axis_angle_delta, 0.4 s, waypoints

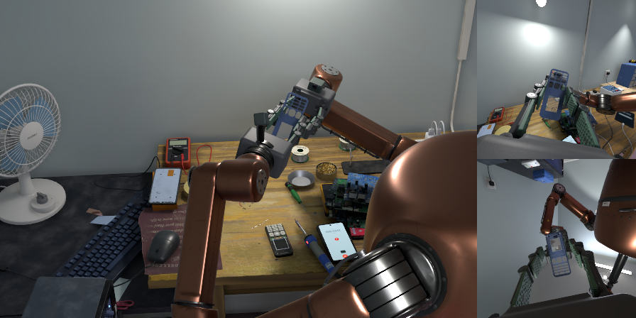R 533 -111 360, -36 93 12, -91 -32 -25, 62. L 507 -60 405, 36 -93 -8, -91 -33 -24, 46. Camera -336 994 1230, 56 -60 -57, -74 -67 -2

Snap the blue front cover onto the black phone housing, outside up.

right position: -1.8 -9.8 0.7; rotation: -0.20 -0.85 0.49 0.1
left position: 1.3 -1.1 -6.5; rotation: 0.57 0.64 0.51 14.4; gripper: 3.4
